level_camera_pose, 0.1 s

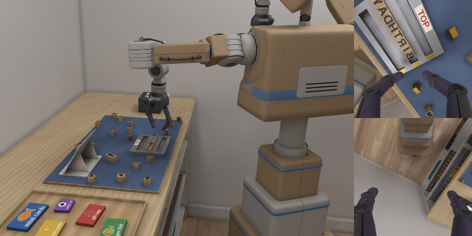R 367 278 1664, 0 100 0, -95 0 -30, 126, tips 0 -74 146, 0 74 147. L -62 559 1416, 0 100 1, -82 0 57, 34, tips 0 26 146, 0 -25 146. Base. Camera 629, 1 35 94, 100 -2 0
R592569666500600500405500470126t500500500i500500500 L485640604500600501418500557034t500500500i500500500 B500500500

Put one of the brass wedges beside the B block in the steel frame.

L485639605500600501422500563034t500499500
